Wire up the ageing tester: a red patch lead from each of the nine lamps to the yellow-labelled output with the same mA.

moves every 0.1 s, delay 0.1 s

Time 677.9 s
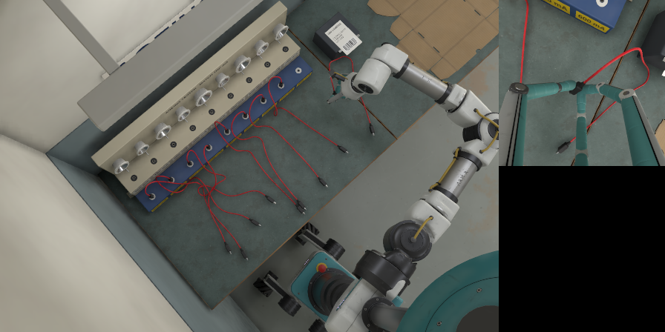C580 R573858381480595525579500562004t500483697i501503699m494502700e667795323

R465491533524486523500t500535485i456472467m549473465e518503486
R465494534523486524500t500539482i452469462m553470460
R464499535523488524500t500541480i450468459m555469457
R463508535522492524500
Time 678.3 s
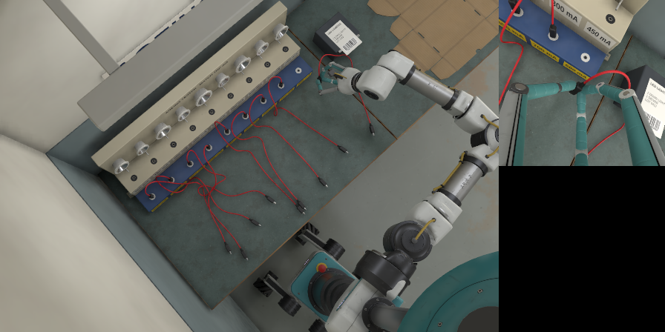C580 R559855394453577543568500573004t500484697i500503698m494502700e671796319

R466514530519496521500
R471515524515499518500t500540481
R480512515510500513500
hold
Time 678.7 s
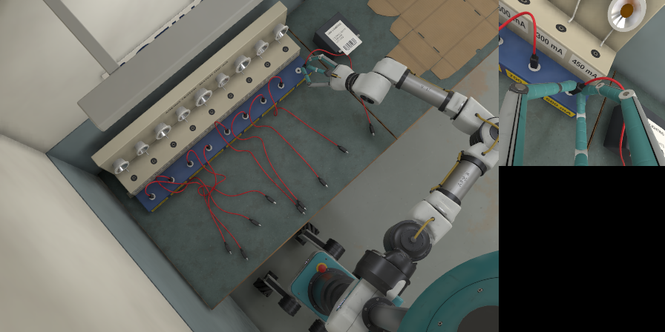C580 R548858404438556554566500575004t500484697i499503698m494502700e669797321

R495503501t500534485i458472468m550473465
R498499499501500501500t500527490i464476476m543477473
hold
Rt500528489
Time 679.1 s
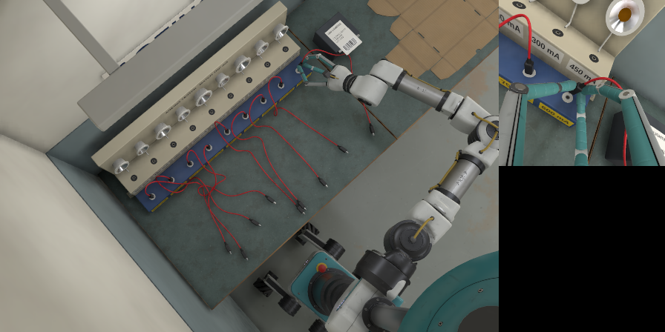C580 R547859405436553555566500575005t500484697i499503698m494502700e669797321

Rm543477472
hold
hold
R499499497
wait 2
R500498497
hold
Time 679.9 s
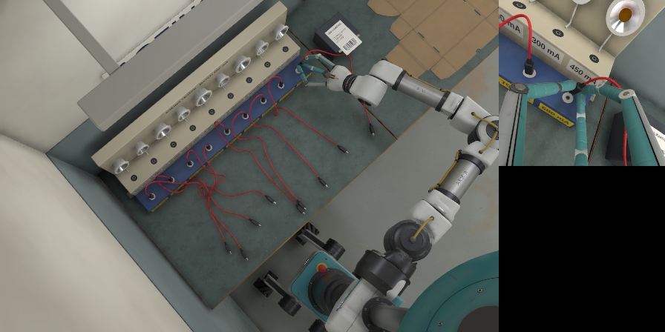C580 R547859405436553555566500576005t500484697i499503698m494502700e669797321

hold
R499499497502500498500
R499500497503500497500
R498500497504500496500
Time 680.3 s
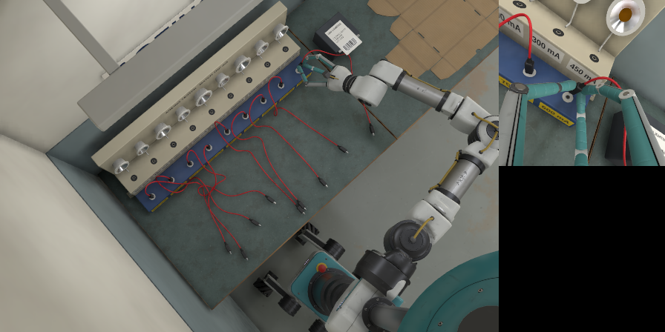C580 R547859405437553556566498576005t500484697i499503698m494502700e669797321

R498500497504500496500
R498499496504500495500
R499499496504500495500
R499500496504500495500
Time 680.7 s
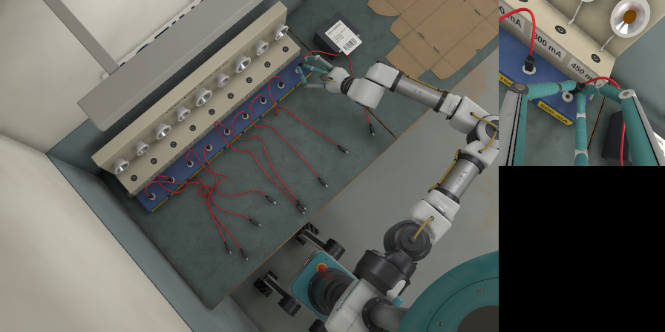C580 R547859404439554558565492575005t500484697i499503698m494502700e668797322

R499500497504500495500
R499501497504500495500
R499500497504500495500
R499500497504500496500
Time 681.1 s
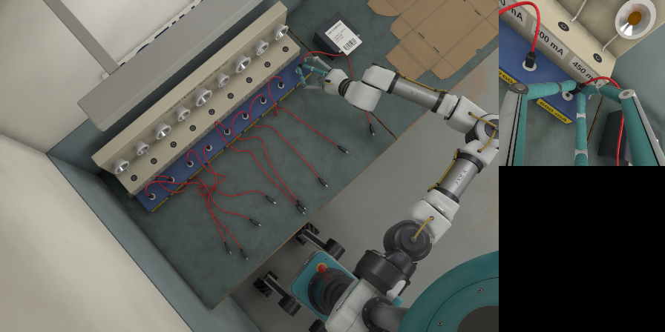C580 R547860404442555561564485575005t500484697i499503698m494502700e667797323

R499500497504500496500
R499500497504500496500
R499500497504500496500
R499501497504500496500
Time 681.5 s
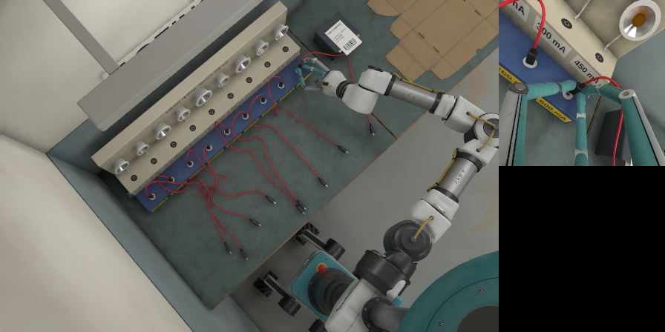C580 R547860404445555563563478574005t500484697i499503698m494502700e666797323

R499502498
R499504498
R500505498
R500506498
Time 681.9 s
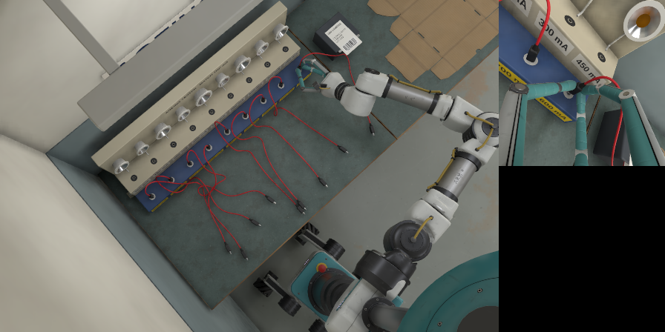C580 R547862404446555564563475574005t500484697i499503698m494502700e665798324

R500506498501500499500
R500508498i464475475
R501509498501500499500t500532486i459473470m547474467
Rt500536484i455470465m552471462
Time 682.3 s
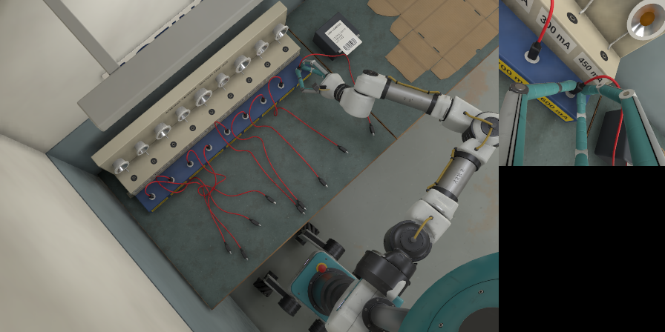C580 R546863404446554565563474573004t500484697i500504698m494502700e665798324

R501507499500501499500t500540481i450468460m556469457
hold
Rm556469456
Ri451467460
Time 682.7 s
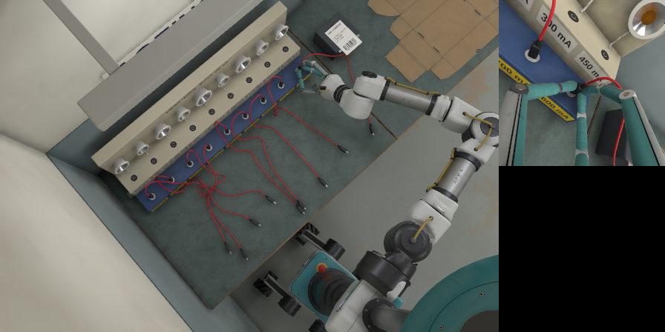C580 R547864404447553566563474573004t500485696i499505698m494503700e665798324

hold
R500506499499500498500
R500507499498500497500
R500508500498500496500
R500510500
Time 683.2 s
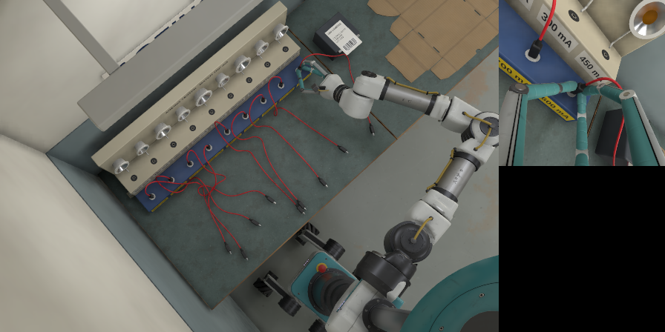C580 R547864404448555565563473573004t500485696i499505698m494503700e664798325

R500511500
R501511499
R502512499
hold
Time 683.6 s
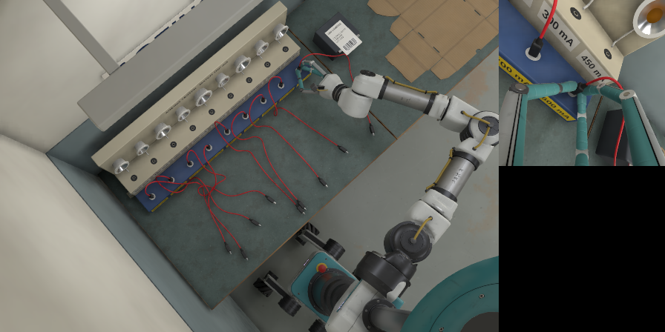C580 R546865404448555565562473573004t500486696i499505698m494503700e663798325

R502509499
R501505499
R501501499499500499500
R500497498499500500500
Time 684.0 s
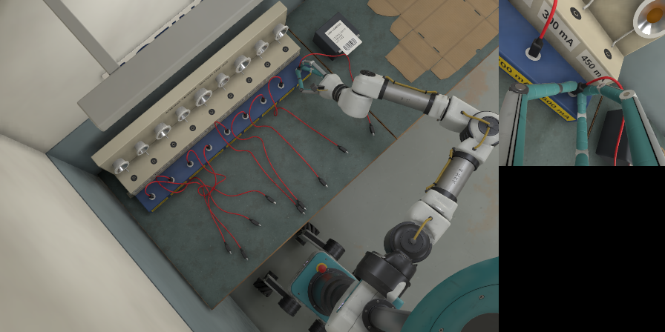C580 R546865404448556565562473573004t500486696i499505698m494503700e664798325

R500496498
hold
hold
Rt500536484i454469464m553470460
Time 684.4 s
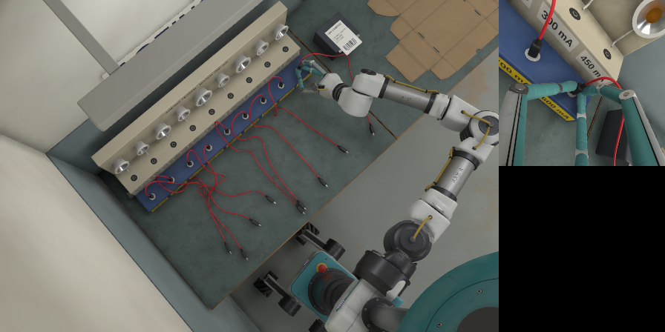C580 R546864404448556564562474574005t500485696i499504698m494503701e664798325

Rt500537483i454468463m554470459
Rt500539481i452467460m556469456
Rt500509497i478482487m530484484
Rt500490500i507499501m501501499
Rt500487500m501501499
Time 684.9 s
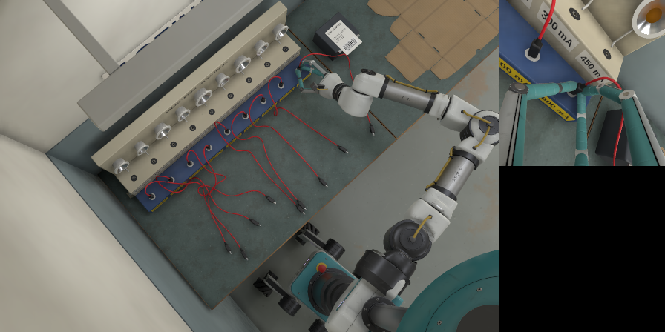C580 R547864404448556564562473573006t500483696i500503698m493502701e664798325

Rt500489500i505500501
Rt500499501i503498501
Rt500506501i503496501m502499499
Rt500507500i503494500m503498498
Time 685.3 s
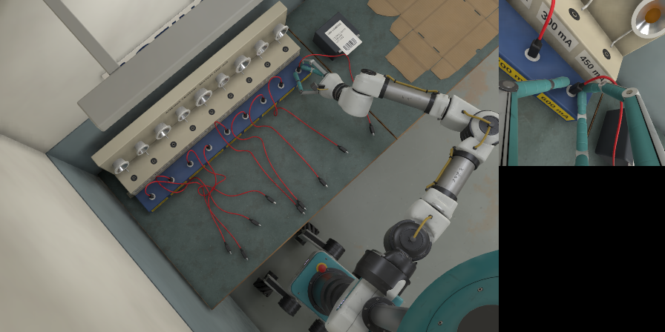C580 R546864404448556564562474574015t500473697i505505700m493504700e664798325

Rt500505500i503492500m504497498
Ri503491499m504496498
Ri502490498m504496498
Ri501491498
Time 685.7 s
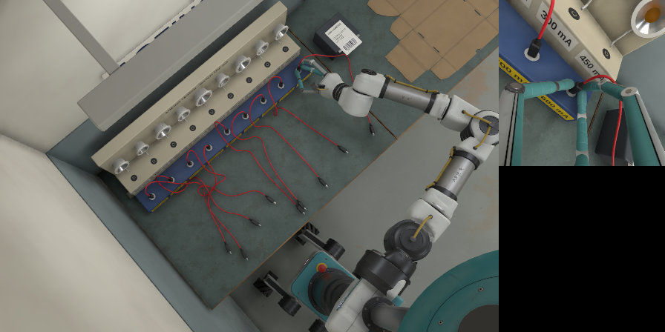C580 R547864404448556564563474573010t500479697i507503700m495503699e664798325

hold
hold
R505491492494501500500
R512482486488502500500
